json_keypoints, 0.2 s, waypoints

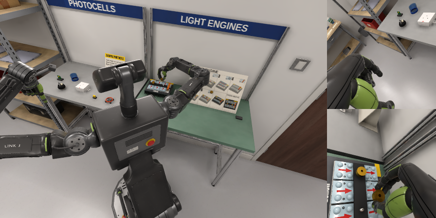R 550 -461 120, 0 0 -100, 97 25 1, 19, tips 15 29 124, 24 64 126, 5 63 125, -10 43 55, -22 42 50. L 380 331 334, -1 0 -100, -95 -32 1, 36, tips 15 -12 124, 15 -82 125, 6 -43 74, -10 -40 66, -22 -39 59. Base. Camera -421 117 870, 60 -38 -70, -49 -87 5
{"right": {"points": [549.5, -461.1, 239.6, 531.1, -465.6, 119.5, 569.0, -455.9, 119.7], "thumb": [15.2, 29.5, 124.1], "index": [23.8, 63.8, 125.6], "middle": [5.5, 63.4, 125.2], "ring": [-10.4, 43.4, 55.5], "little": [-22.0, 41.8, 50.4]}, "left": {"points": [380.5, 331.4, 453.6, 353.4, 322.2, 333.8, 406.3, 340.0, 333.4], "thumb": [14.7, -11.6, 124.3], "index": [14.9, -81.6, 125.5], "middle": [6.2, -43.5, 74.0], "ring": [-9.9, -39.8, 65.8], "little": [-21.5, -38.8, 59.5]}, "base": [0.0, 0.0, 0.000]}

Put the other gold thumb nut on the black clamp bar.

{"right": {"points": [545.6, -462.3, 238.2, 535.5, -467.9, 118.1, 556.4, -455.6, 118.2], "thumb": [16.1, 43.0, 120.3], "index": [22.8, 57.6, 123.9], "middle": [5.4, 55.7, 122.3], "ring": [-10.6, 43.7, 55.2], "little": [-21.2, 41.0, 51.2]}, "left": {"points": [380.3, 331.5, 453.7, 353.1, 322.3, 333.9, 406.2, 340.1, 333.6], "index": [15.0, -81.4, 125.5], "middle": [6.2, -43.9, 74.2], "ring": [-9.9, -39.8, 65.7], "little": [-21.3, -38.8, 59.6]}}
